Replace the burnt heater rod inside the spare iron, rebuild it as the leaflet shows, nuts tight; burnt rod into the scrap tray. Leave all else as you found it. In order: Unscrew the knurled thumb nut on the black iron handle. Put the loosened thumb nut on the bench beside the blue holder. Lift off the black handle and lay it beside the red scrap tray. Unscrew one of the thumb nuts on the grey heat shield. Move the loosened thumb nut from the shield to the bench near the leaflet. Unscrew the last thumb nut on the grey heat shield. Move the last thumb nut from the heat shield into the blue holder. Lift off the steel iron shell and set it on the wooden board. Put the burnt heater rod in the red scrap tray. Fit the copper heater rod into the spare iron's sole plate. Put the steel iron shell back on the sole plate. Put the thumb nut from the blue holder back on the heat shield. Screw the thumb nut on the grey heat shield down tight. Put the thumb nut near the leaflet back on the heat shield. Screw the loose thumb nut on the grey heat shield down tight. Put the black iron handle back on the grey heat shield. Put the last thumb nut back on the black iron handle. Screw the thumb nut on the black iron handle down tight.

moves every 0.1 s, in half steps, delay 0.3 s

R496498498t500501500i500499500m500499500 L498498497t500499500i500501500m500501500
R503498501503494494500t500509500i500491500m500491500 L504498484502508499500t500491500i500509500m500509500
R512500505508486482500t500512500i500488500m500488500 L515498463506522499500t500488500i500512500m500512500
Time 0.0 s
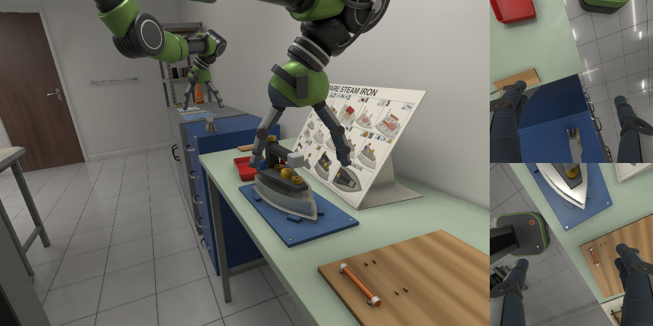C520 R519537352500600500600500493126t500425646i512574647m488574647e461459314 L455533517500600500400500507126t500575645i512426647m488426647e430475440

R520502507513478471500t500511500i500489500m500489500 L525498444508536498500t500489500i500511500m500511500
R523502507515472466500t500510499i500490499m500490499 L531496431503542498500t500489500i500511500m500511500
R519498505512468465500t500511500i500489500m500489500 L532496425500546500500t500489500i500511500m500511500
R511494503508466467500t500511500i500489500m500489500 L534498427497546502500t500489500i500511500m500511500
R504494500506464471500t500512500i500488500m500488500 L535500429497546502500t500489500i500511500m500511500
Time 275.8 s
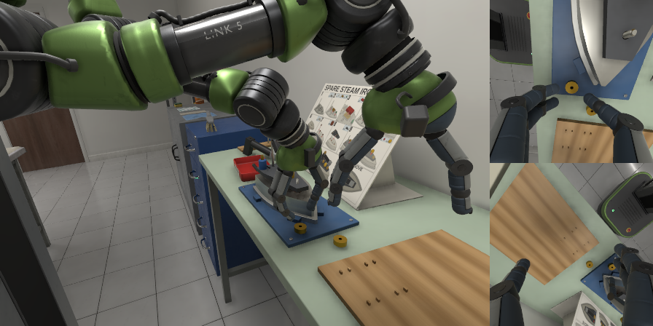C520 R543542324500600500406500534126t500427645i512571647m488572647e441494316 L521569365500600500594500535036t500527645i512474646m488474647e433483397

L498526501
L497516502
hold
hold
hold
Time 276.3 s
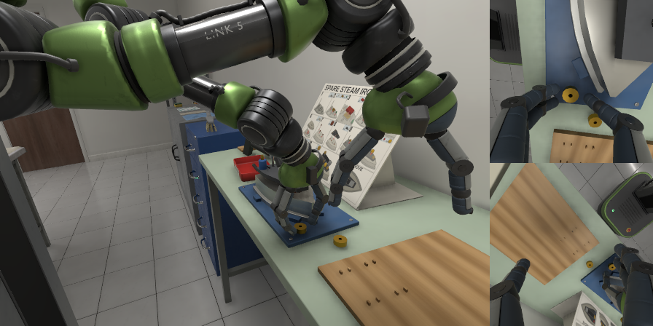C520 R543542324500600500406500534126t500427645i512571647m488572647e441494316 L522577365499600500594501535036t500527645i512474646m488474647e439480395

hold
Lt500495500i500505500m500505500
hold
Li500505500m500505500
Lt500495500i500505500m500505500
Lt500495500i500505500m500505500
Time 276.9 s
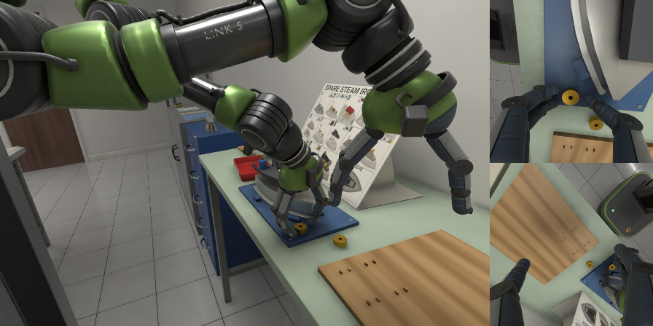C520 R543542324500600500406500534126t500427645i512571647m488572647e441494316 L522578365500600500594501535032t500525645i512476646m488476647e439479394

Li500505500m500505500
Lt500495500i500505500m500505500
Lt500501500i500505500m500500499
Lt500497499i500502499m500502499
Lt500492497i500505498m500506498
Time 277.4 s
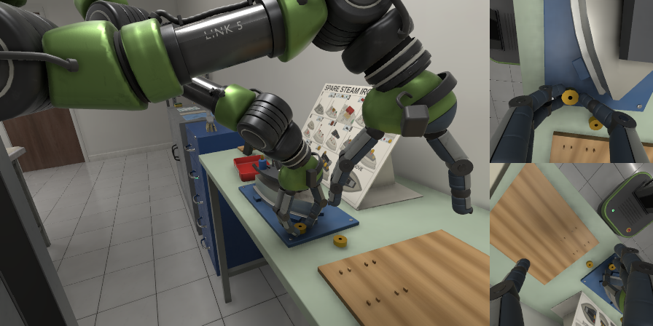C520 R543542324500600500406500534126t500427645i512571647m488572647e441494316 L522578365500600500594501535019t500519646i512483647m488482647e439479394

Lt500489496m500507498
Lt500492497m500506498
L498494501t500492497i500506498m500507498
L498488501
L498476501
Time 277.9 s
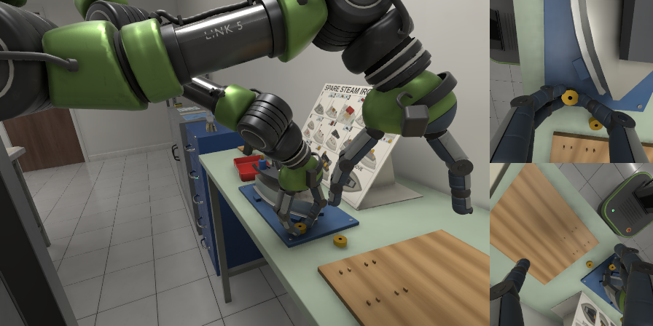C520 R543542324500600500406500534126t500427645i512571647m488572647e441494316 L522578365500600500594501535016t500517645i512484647m488483646e439479394

L497464502i500507497
L497450499500492500500t500492497
L497436502500478500500m500508497
L498432504500466500500
L500432512500458500500
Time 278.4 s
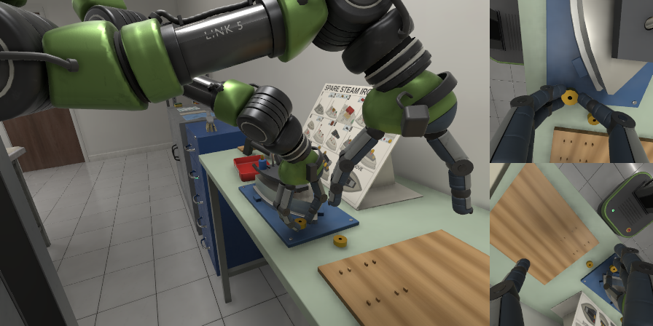C520 R543542324500600500406500534126t500427645i512571647m488572647e441494316 L522575365500600500594500535016t500517645i512484646m488483646e437481395

L500442523500456500500t500490496i500508497m500508497
L503450537500456500500t500489496i500509497m500509497
L504460551501456502500
L506468561501454502500
L507474568503454501500
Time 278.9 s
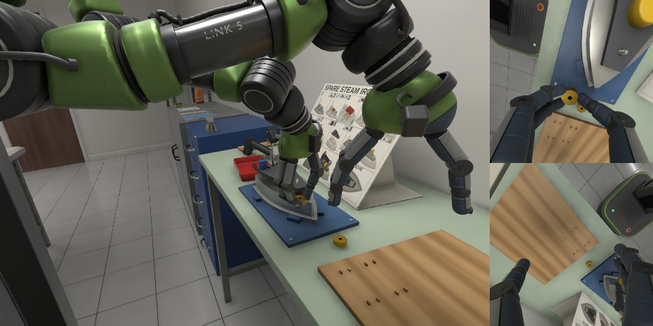C520 R543542324500600500406500534126t500427645i512571647m488572647e441494316 L522562367500600499582500557015t500517645i512484646m488484646e434483397

L508478572502454499500
L507482570500456500500
L506486569500458500500
L504494558500466500500
L501508541500476500500
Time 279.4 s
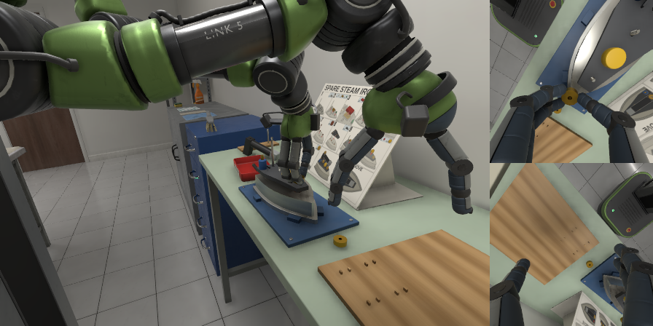C520 R543542324500600500406500534126t500427645i512571647m488572647e441494316 L524556380500600500559500581015t500517645i512484646m488484646e436483400

L500514523
hold
L498504504502498499500
hold
hold
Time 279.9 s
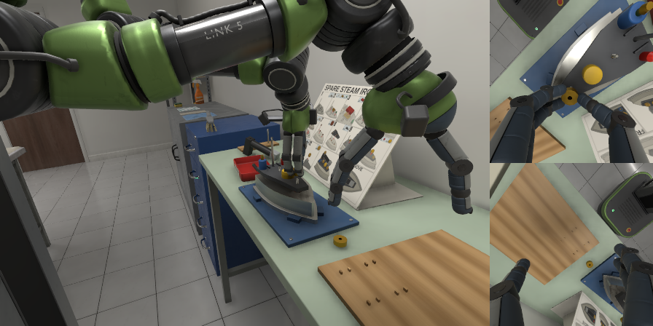C520 R543542324500600500406500534126t500427645i512571647m488572647e441494316 L525557390500600499542501591015t500517645i512484646m488484646e438482403

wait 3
L498504501
L498508501
L498510501
L498508501
L498506501500500500500
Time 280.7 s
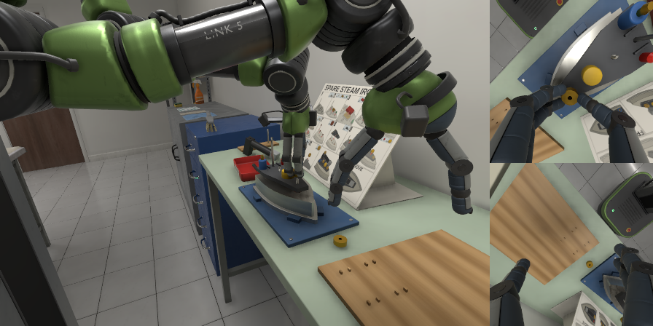C520 R543542324500600500406500534126t500427645i512571647m488572647e441494316 L525557390500600500542500591015t500517645i512484646m488484646e438482402

hold
L496504500
L496504500
hold
hold
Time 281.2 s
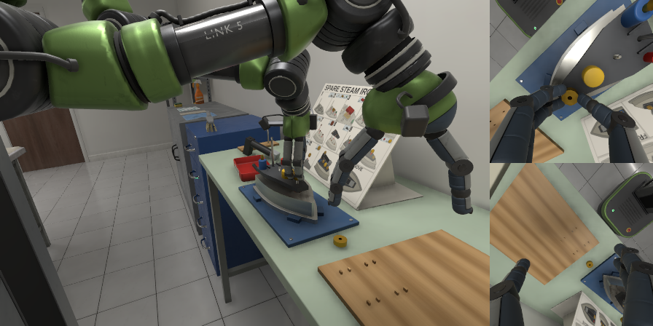C520 R543542324500600500406500534126t500427645i512571647m488572647e441494316 L525559390500600500542500591015t500516645i512484646m488484646e439481402

hold
L498502501
L498504501
L498506501
L497506502500506500500
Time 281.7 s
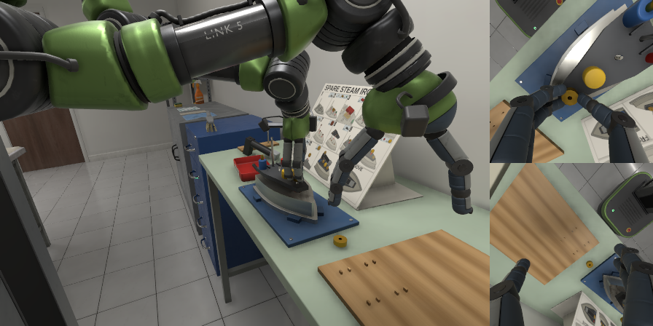C520 R543542324500600500406500534126t500427645i512571647m488572647e441494316 L525560390500600500542500591015t500517645i512484646m488484646e439481402

L497504502500530500500
L498502501500560500500
L498502501500584500500
L498502501500594500500
L497502499499598498500
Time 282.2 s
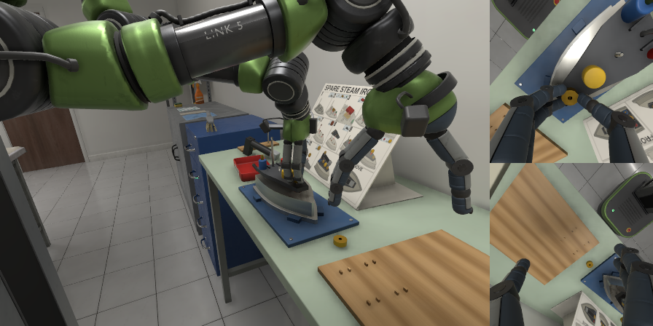C520 R543542324500600500406500534126t500427645i512571647m488572647e441494316 L525561390500600500550500587015t500517645i512485646m488484646e439481402

L497502499499592498500
L498500501499568498500
hold
hold
hold
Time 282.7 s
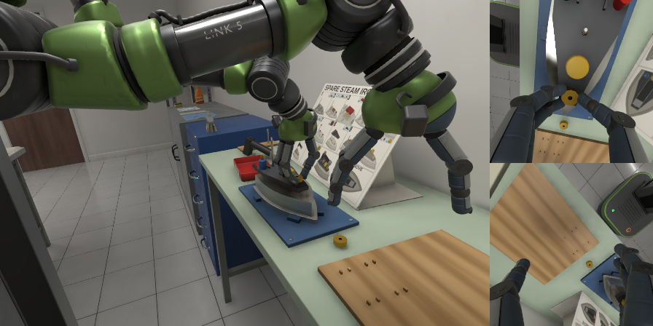C520 R543542324500600500406500534126t500427645i512571647m488572647e441494316 L525561389499600500592501540015t500517645i512485646m488484646e430487407

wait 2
L497500502t500495498i500505498m500504499
Lt500501500i500501500m500501500
L496498500t500502500i500498500m500499500
L497494502t500502500i500497500m500497500
L496480500t500503500i500496500m500496500
L496468500
